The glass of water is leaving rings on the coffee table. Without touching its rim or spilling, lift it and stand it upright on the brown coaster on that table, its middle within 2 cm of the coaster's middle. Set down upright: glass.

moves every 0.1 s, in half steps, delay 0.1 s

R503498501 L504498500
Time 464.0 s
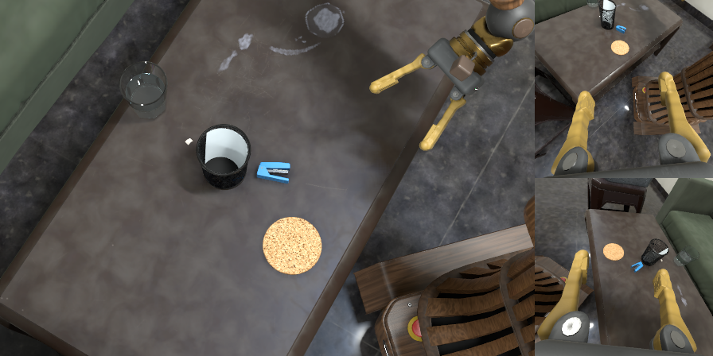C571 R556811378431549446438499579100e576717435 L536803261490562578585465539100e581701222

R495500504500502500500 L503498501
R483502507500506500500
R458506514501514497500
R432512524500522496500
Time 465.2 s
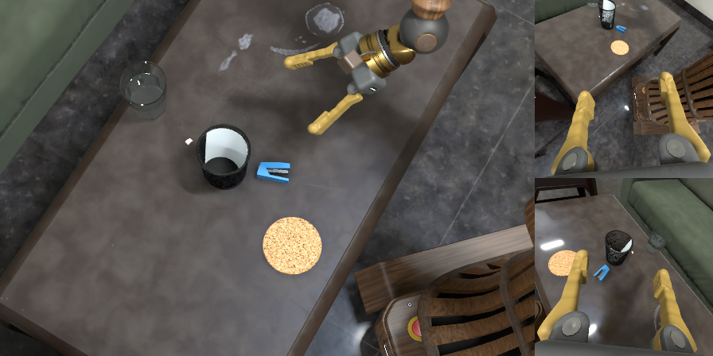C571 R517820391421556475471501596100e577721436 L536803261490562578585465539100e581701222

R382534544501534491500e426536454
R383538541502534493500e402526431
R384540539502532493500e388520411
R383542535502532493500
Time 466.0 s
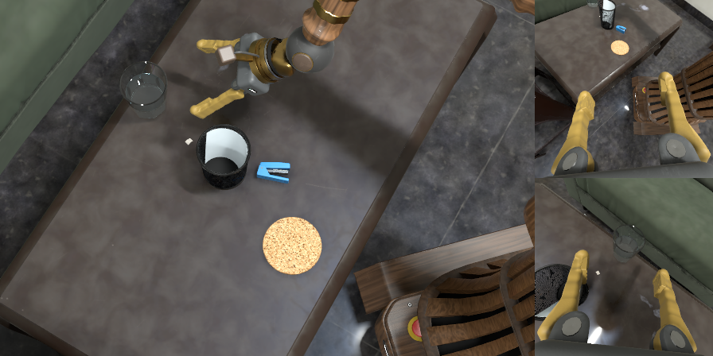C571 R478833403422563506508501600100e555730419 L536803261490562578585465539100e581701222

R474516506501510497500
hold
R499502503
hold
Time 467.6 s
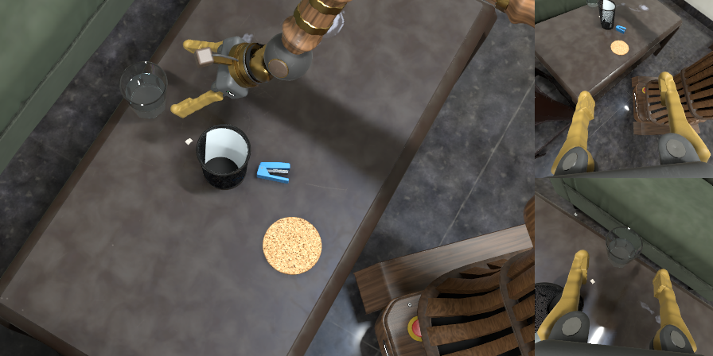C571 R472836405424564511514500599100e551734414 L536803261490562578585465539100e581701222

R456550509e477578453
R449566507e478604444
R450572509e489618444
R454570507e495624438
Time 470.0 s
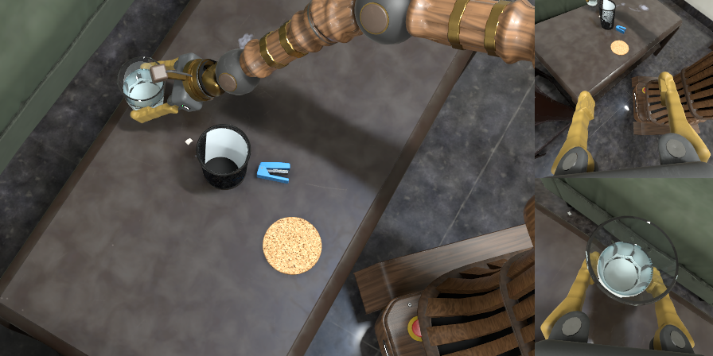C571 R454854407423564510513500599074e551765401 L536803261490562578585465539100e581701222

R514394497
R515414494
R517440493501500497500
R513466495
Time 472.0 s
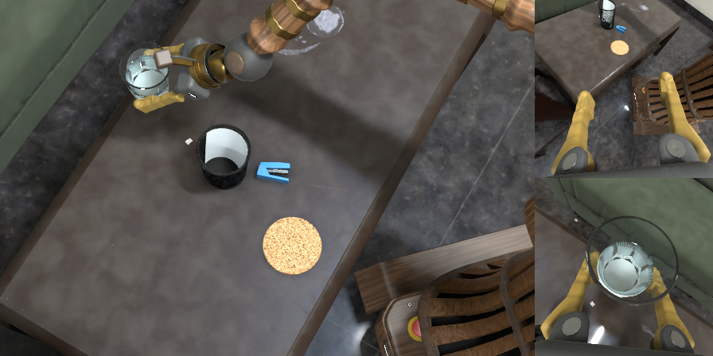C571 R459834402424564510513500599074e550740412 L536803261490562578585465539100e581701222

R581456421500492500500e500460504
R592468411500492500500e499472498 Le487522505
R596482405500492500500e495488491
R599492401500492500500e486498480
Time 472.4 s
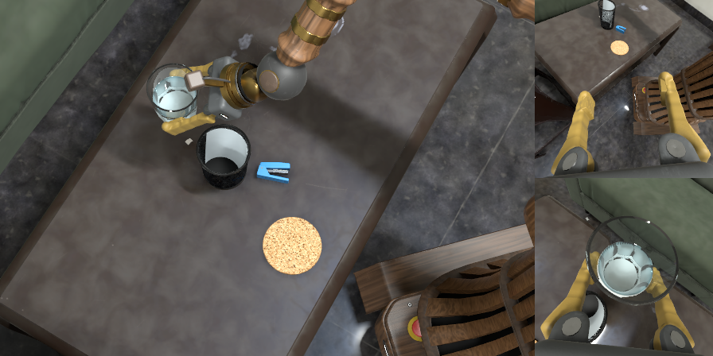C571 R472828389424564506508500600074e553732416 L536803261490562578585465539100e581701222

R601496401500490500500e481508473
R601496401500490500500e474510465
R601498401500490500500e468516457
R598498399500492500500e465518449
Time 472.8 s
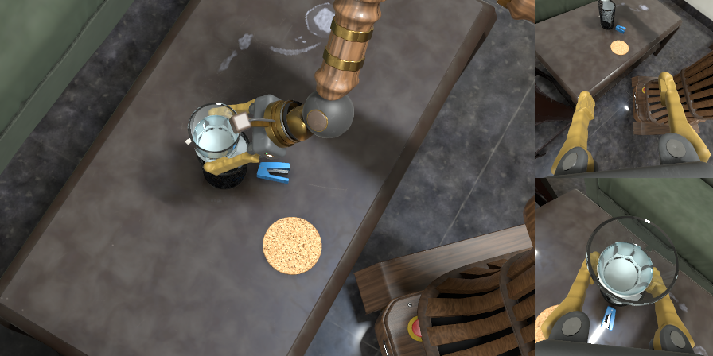C571 R488827373423564503503500600074e552732416 L536803261490562578585465539100e581701222

R598502399500492500500e461524438
R596514405500492500500e460538430
R591532409500490500500e459548422
R581562421500490500500e465574415
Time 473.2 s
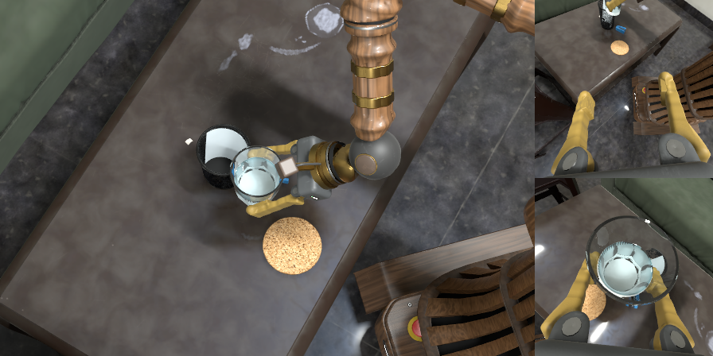C571 R504829356423564499499500600074e547735408 L536803261490562578585465539100e581701222

R567586435498490501500e473586414
R552598452498492501500e486594426
R537598464500492500500e495586438
R525584477500492500500e501570452
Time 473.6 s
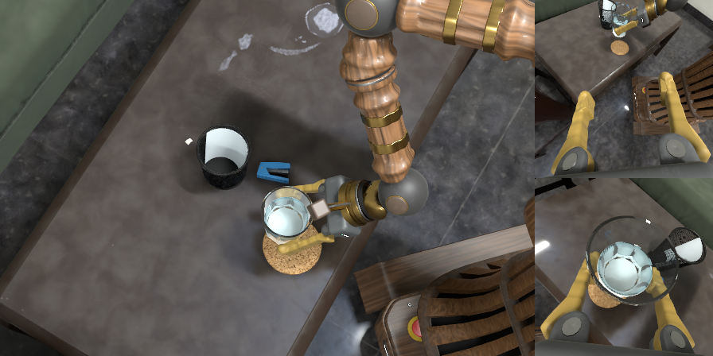C571 R514843345423564495494500600074e542748395 L536803261490562578585465539100e581701222

R516568485500492500500
R510548494
R507532497
hold
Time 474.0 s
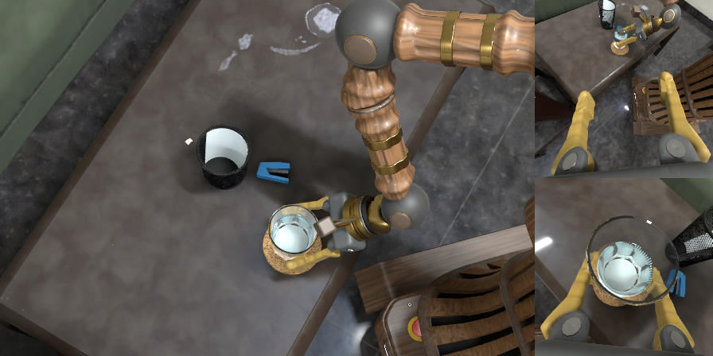C571 R517855342423564492490500599074e543758389 L536803261490562578585465539100e581701222

hold
hold
hold
hold
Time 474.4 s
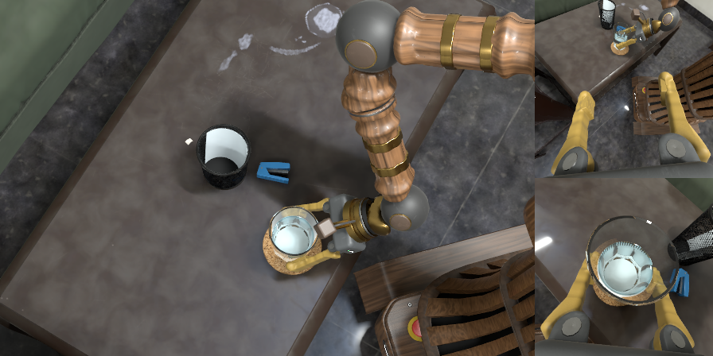C571 R517856342424564492490500599074e543760388 L536803261490562578585465539100e581701222

hold
R501496502
hold
hold
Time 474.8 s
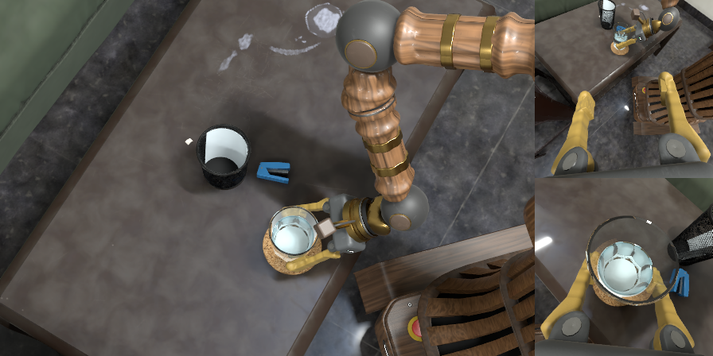C571 R517856342424564492490500599074e543760389 L536803261490562578585465539100e581701222

hold
R502498499
R502502499
R502506499
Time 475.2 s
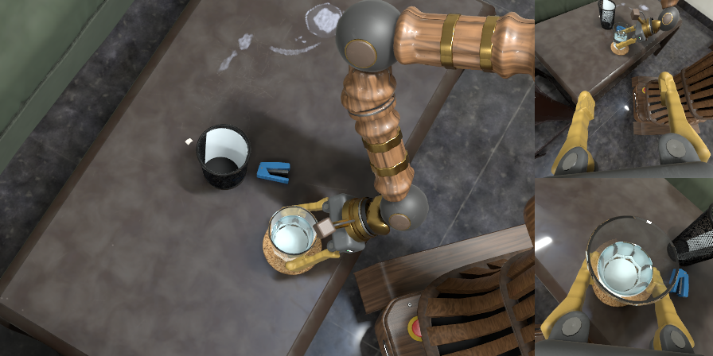C571 R517856342424564492490500599074e543760389 L536803261490562578585465539100e581701222

R503508501
R503510501
R503510501
R503510501
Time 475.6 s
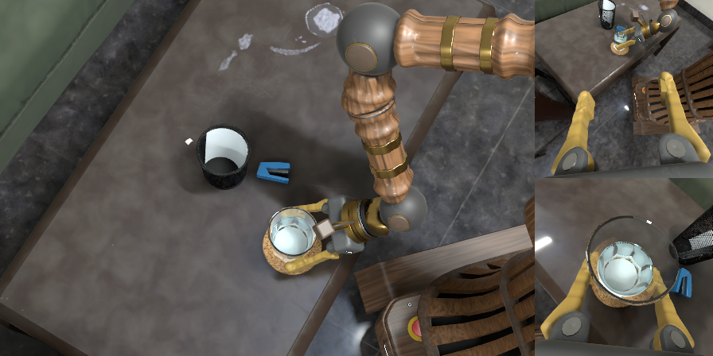C571 R517858343424564492490500599074e544761388 L536803261490562578585465539100e581701222

R502510499
R503496501
L503498501
hold
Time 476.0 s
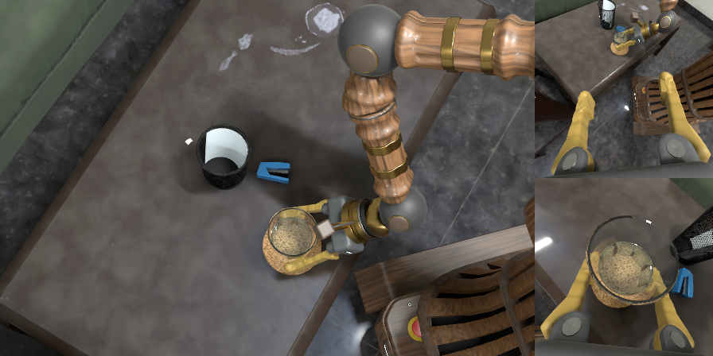C571 R517859342423564492490500599074e544762388 L536803261490562578585465539100e581701222

hold
hold
hold
R502498499500500500526
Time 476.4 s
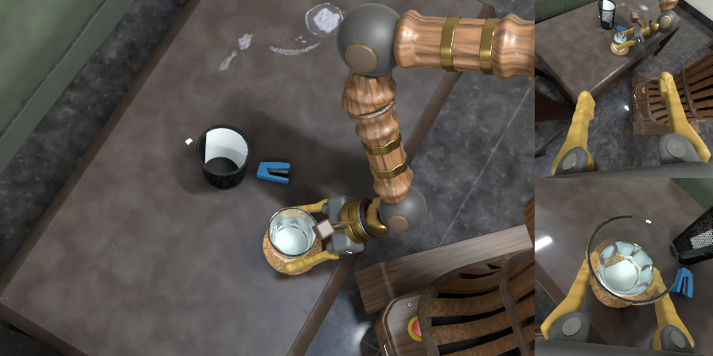C571 R517859343424564492490500599074e544762388 L536803261490562578585465539100e581701222

hold
hold
hold
R507496502
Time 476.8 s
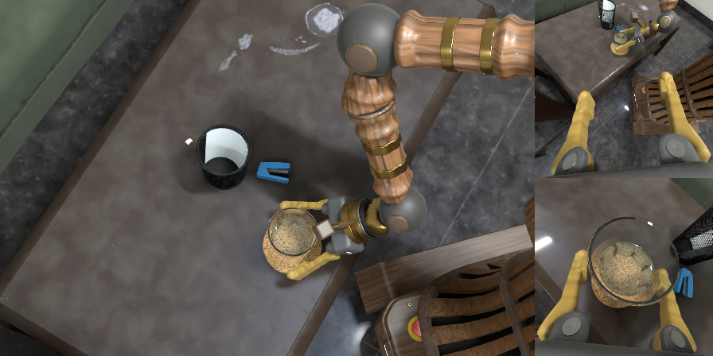C571 R517859342424564492490500599100e544762388 L536803261490562578585465539100e581701222

R513490501
R526478505
R543462505
R559446507
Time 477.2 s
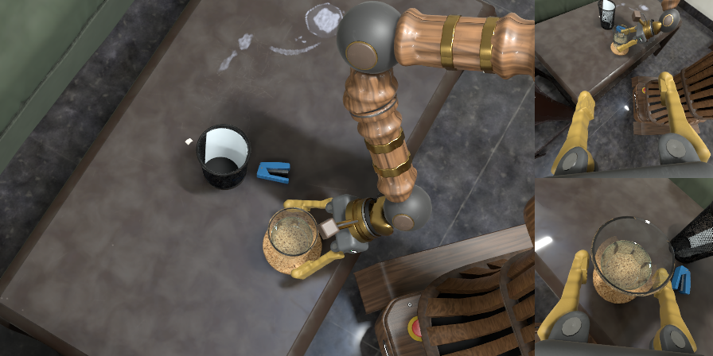C571 R519856343424564492490500599100e544761389 L536803261490562578585465539100e581701222

R570436509
R573428510
R575424510
R572422508
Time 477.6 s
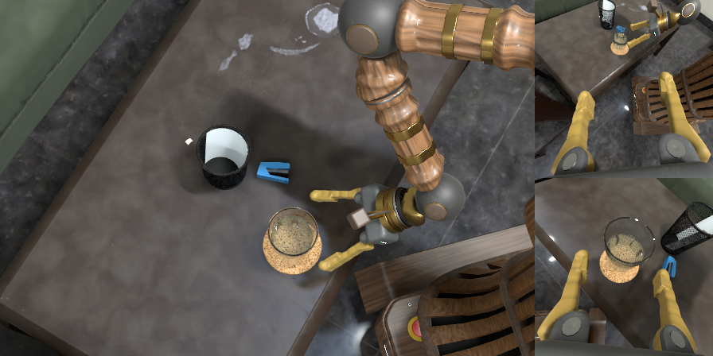C571 R530846344424564492490500599100e544758393 L536803261490562578585465539100e581701222

R565424507
R552432508
R538448504
R525466503e493482498
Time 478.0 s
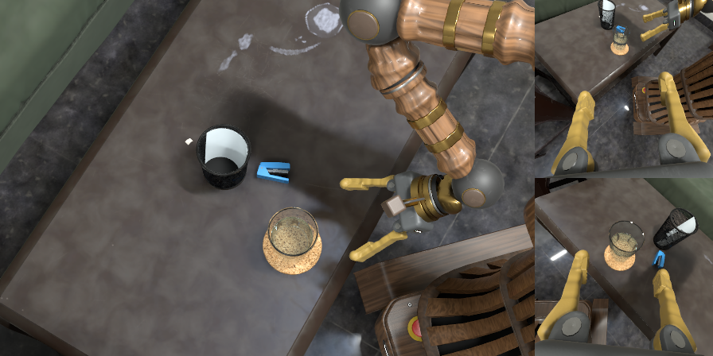C571 R540834345424564492490500599100e544755396 L536803261490562578585465539100e581701222

hold
hold
hold
hold
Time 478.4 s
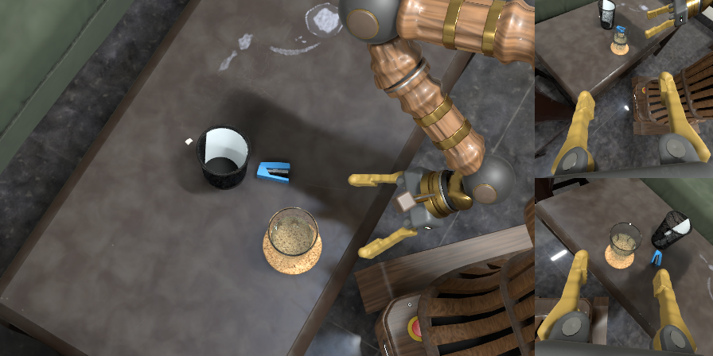C571 R542831345424564492490500599100e544754396 L536803261490562578585465539100e581701222

hold
hold
hold
R504500500
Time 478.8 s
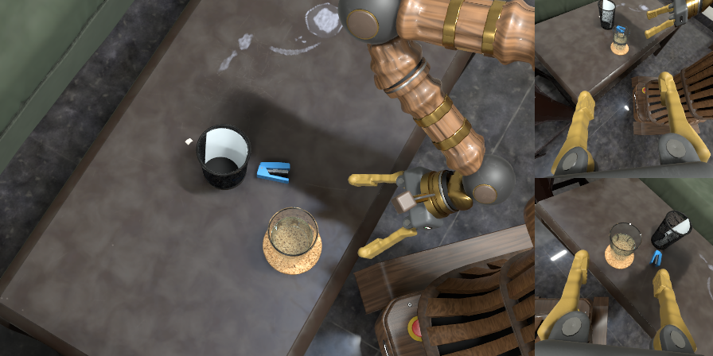C571 R542831345424564492490500599100e544754396 L536803261490562578585465539100e581701222

hold
hold
R502500499
hold
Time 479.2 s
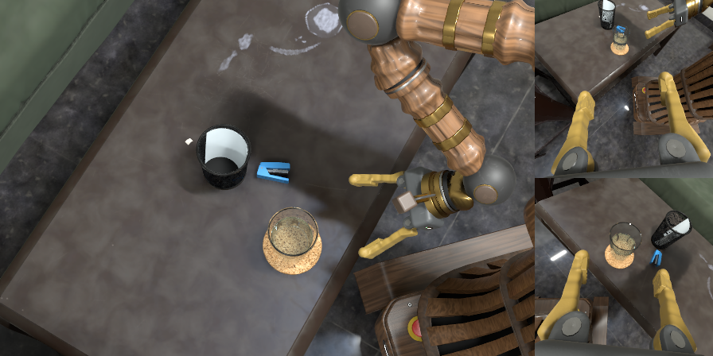C571 R543831345424564492490500599100e544754395 L536803261490562578585465539100e581701222

hold
hold
hold
hold
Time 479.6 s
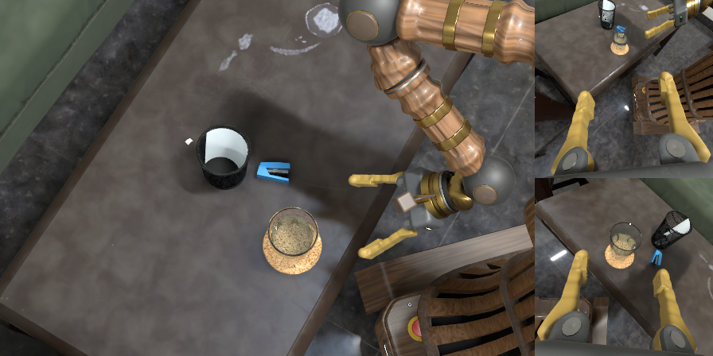C571 R542831345424564492490500599100e544754395 L536803261490562578585465539100e581701222

hold
hold
hold
hold
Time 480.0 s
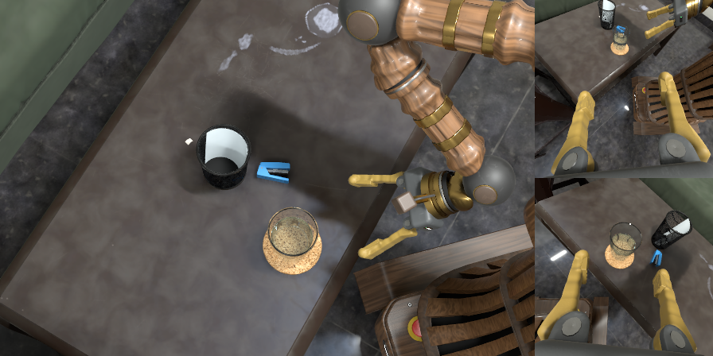C571 R542831345424564492490500599100e544754395 L536803261490562578585465539100e581701222

hold
hold
hold
hold
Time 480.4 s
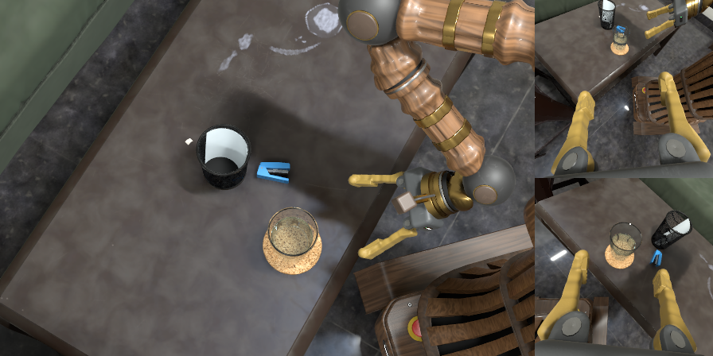C571 R542831345424564492490500599100e544754395 L536803261490562578585465539100e581701222

hold
hold
hold
hold
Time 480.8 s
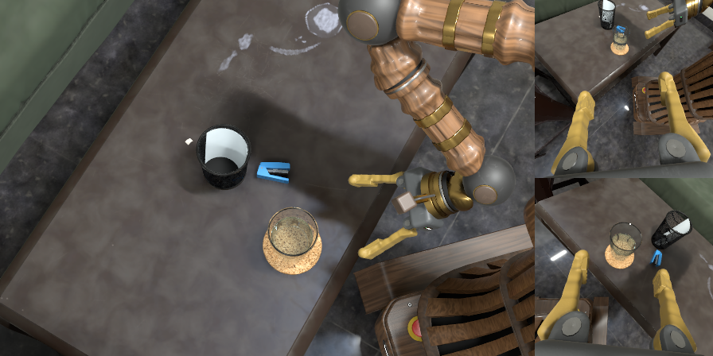C571 R542831345424564492490500599100e544754395 L536803261490562578585465539100e581701222

done
